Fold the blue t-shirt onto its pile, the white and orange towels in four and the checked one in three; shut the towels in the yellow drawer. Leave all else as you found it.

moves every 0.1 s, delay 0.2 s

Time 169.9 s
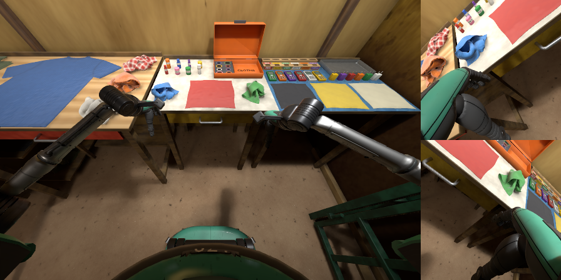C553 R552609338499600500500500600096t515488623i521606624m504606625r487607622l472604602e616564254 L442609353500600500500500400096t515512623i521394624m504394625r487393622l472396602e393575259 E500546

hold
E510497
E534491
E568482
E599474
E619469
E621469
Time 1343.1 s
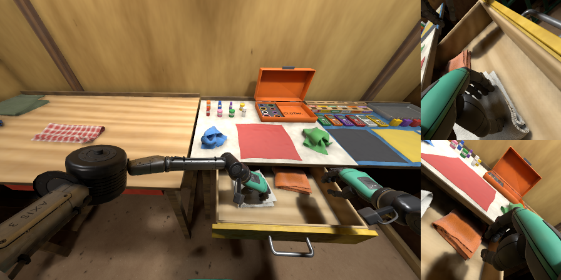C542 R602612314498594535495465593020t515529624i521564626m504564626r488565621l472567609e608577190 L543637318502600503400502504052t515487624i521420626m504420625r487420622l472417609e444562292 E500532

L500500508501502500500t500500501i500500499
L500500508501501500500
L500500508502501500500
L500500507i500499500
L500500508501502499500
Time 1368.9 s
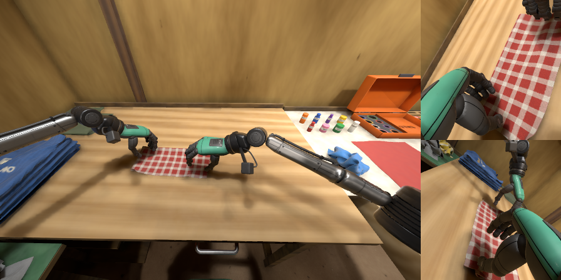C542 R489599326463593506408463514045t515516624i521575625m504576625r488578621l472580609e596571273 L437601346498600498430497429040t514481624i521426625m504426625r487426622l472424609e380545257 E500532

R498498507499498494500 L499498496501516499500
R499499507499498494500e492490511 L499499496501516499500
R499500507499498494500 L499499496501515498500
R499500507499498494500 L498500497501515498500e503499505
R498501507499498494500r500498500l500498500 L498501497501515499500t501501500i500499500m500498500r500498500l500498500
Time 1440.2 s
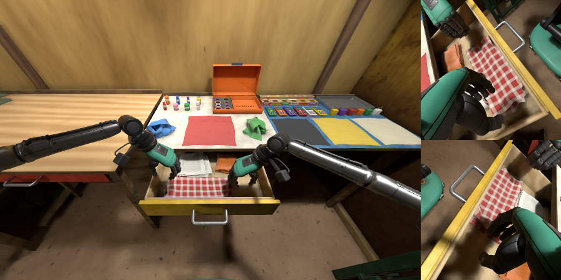C542 R532624323514599500401514502032t516526623i521572625m504575625r487575622l472577609e607566267 L456612327474596500404474499042t515482624i521424626m504424625r488424621l472422609e389547270 E500532

R501481500500502505500
R501482500500501505500i500501500
R500483500500501505500
R500485499500501504500
R501488500500501503500
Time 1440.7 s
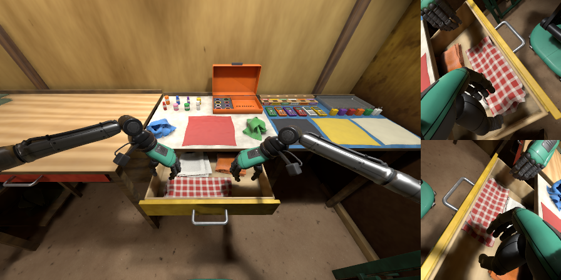C542 R532614323504600500400504505040t515520624i521574626m504575625r487575622l472577609e611563264 L456612327474596500404474499042t515482624i521424626m504424625r488424621l472422609e389547270 E500532

R501492500500501502500
hold
hold
hold
R500499498500501501500t500505500i500495500m500496500r500495500l500494500 L499498499t500506501i500494500m500494501r500494500l500494500
R501498495500503503500 L498496498500499499500t500512501i500489500m500489501r500489500l501491500
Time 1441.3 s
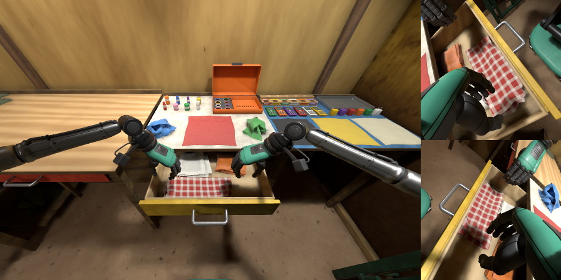C542 R532609323500600500400500507040t515519624i521574626m504575625r487575622l472577609e612562262 L456612327474596500404474499042t515482624i521424626m504424625r488424621l472422609e389547270 E500532

R502497491501506505500i500495500m500496500r500495500l500494500 L497494497500498498500t500511500l501493500
R503497487502508507500t500504500i500496500m500496500r500496500l500497500 L496492495500497498500
R503497485503509508500t500499500i500499500m500501500 L495490493500496498500l500497500
R503496484503510509500t501507499i500495499m500499500 L494489493500496497500
R503496483503511510500t500501500i500499500m500498500 L493489494500496497500
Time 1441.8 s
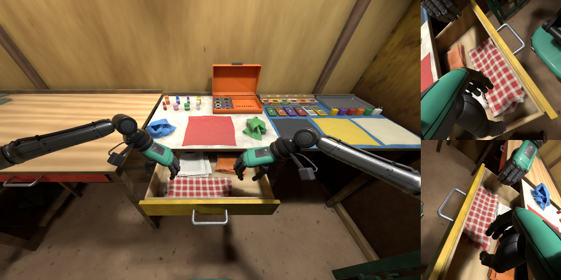C542 R532608319492600503402492516029t515525624i521568626m504569625r487569622l472570609e616560257 L455610325476597499403476496064t515493625i521414626m504414626r488413621l473413610e387547268 E500532

R503496482503511510500t500505499i500497499m500498500 L493489494500496497500
R504496482503511509500t501512497i500493498m500496499 L494488493500496497500
R503497482503511509500t500499500i499500500m499500500 L493488493500496497500
R502499483503511510500t500504500i500498500m500499500 L493489493500496497500
R502501484503510509500t499492502i500505501m500500501 L494490493500496497500
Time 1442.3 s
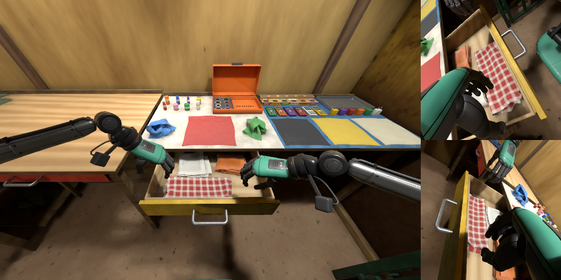C542 R534606310477596512410474535016t516533622i521562624m504567625r487568622l472570609e625553241 L452604322482598498402482489065t515493624i521414626m504413626r488413621l473411609e382545261 E500532

R501501490502506506500 L496494496
Ri500503501 L499498499500499500500
R500500500e500504498
Re499507498
hold
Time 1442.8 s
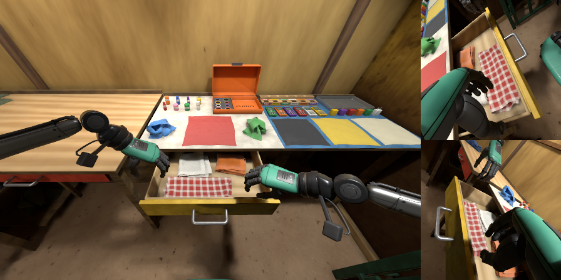C542 R534606305468593518418463544025t515527624i521567625m504567625r487568622l472570609e628545232 L450600320485599498403485484065t515493624i521414626m504413626r488413621l473411609e379543256 E500532

Re499506498
hold
Re498510497
R499499501e498513495
Re497516494
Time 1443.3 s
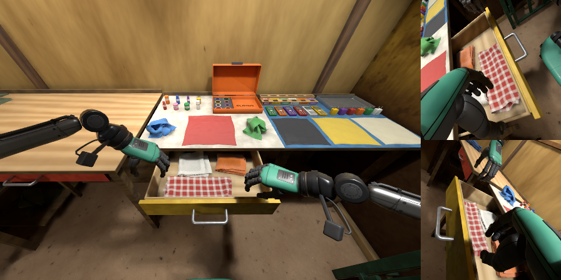C542 R534605305468593518418463544025t515527624i521567626m504567625r487568622l472570609e628547231 L450600319485599498403484484065t515493624i521414626m504413626r488413621l473411609e379543256 E500532

Re497518492
R500500499e495523490
Re493526489
R500500499t500503500i500496500m500497500r500497500l500497500e491528487 L499499499t500502500i500497500m500497500r500497500l500498499
R500504493501504503500t500505500i500494500m500495500r500495500l500495500e495514481 L497495496500498498500t500508500i500491500m500491500r500491500l499493497
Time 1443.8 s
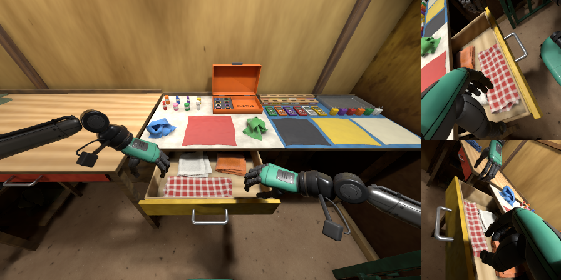C542 R534605305468593518418463544025t515527624i521567626m504567625r487568622l472570609e626557227 L450600319485599498403484484065t515493624i521414626m504413626r488413621l473411609e379543256 E500532

R499507486504509506500i500494500m500495500r500495500l500495500e499500474 L495492493501496496500t500512500i500488500m500488500r500488500l499490496
R498511482505511507500t500504500i500496500m500495500r500495500l501495500e498500468 L493490491501495495500l500493497
R497513483506512507500t500504500e492509464 L493490491501495495500r500495500
R497515484506512507500t501505499i500496499m500498499e485516460 L494490491501495495500l500499499
R497517484505512507500t500501500i500499500m500499500r500499500l500499500e480518459 L494492491501494495500l500499500
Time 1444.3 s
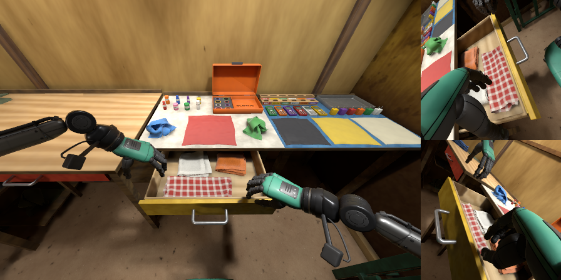C542 R534609300463589528428454552014t515532624i521560626m504561626r487562622l472564609e624563215 L448597317490600498403490478088t515505624i521401626m504402626r488401621l472402605e377542251 E500532

R497518485505512506500t500501500 L493492492501494495500l500500501
R496519486505511506500 L494492492501495496500t500503500i500497500m500497500r500497500l500499500
R495520490504510504500 L495493493501496496500t500507499i500494499m500492500r500494500l500495497
R495521493503508503500 L496495494i500494499r500494500
R494521496503507502500 L496496495500499498500r500496500
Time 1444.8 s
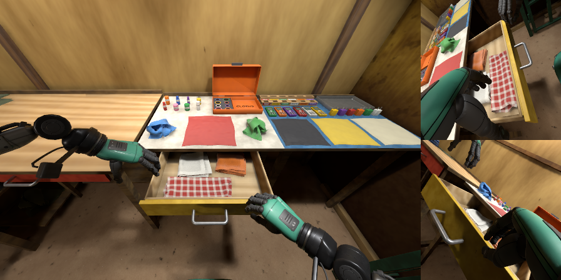C541 R532618294461581545447441560010t515535624i521559626m504559625r487560622l473562609e614571195 L445593312499600500405499469093t515507624i521399626m504400626r487399622l473401605e374540241 E500532

R494522497503507502500 L497497495500499499500r500498500
R494523499502507502500 L497497496500498499500
R494523499502507501500 L497497496501498499500
R494523500502506501500 L497497496501499498500
R494522500502506501500 L497498496500499498500
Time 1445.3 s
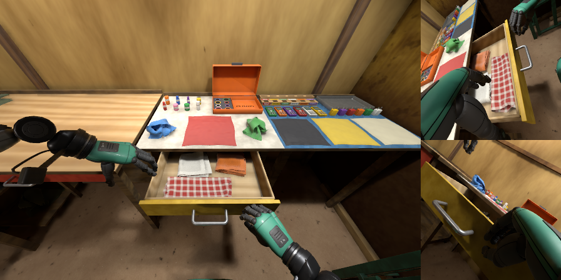C542 R529630292465577554458436564009t515535624i521559626m504559625r487560622l473562609e604579188 L443591310502600501406502466096t515512623i521396625m504393626r487393622l473398604e372539235 E500532

R494521500502506501500 L498498497500499499500
R495518499502506501500 L498498498500499499500
R496513499501504501500 L499498498
R498508500501502501500 L499499498500499500500
R499504500
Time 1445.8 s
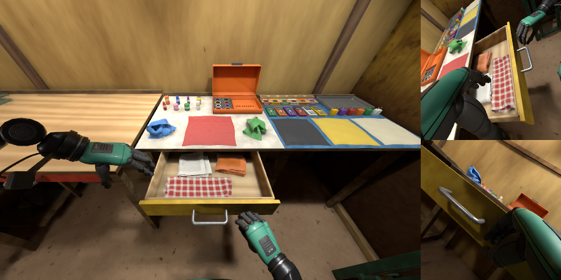C542 R526641292470574560467432566009t515535624i521559626m504559625r487560622l473562609e596586187 L442590308505600502407505464096t515512623i521396625m504393626r487393622l473398603e372538231 E500532

R500501500 Ll499498499
hold
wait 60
R500500501
R500500502500501500500
R500500504501501500500
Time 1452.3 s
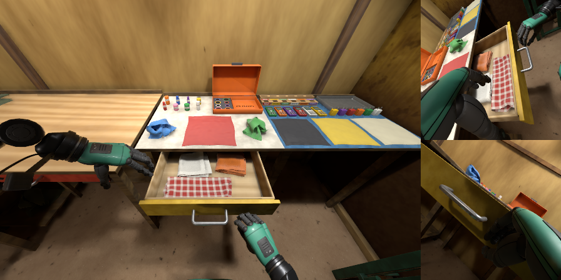C542 R526642293470573561468432566009t515535624i521559626m504559625r487560622l473562609e595588187 L442590308505600502407505463096t515512623i521396625m504393626r487393622l472396602e372538230 E500532

R500500506502501501500
R499500508502501501500
R499500509502501501500
R500500510502501501500
R500501510502502501500
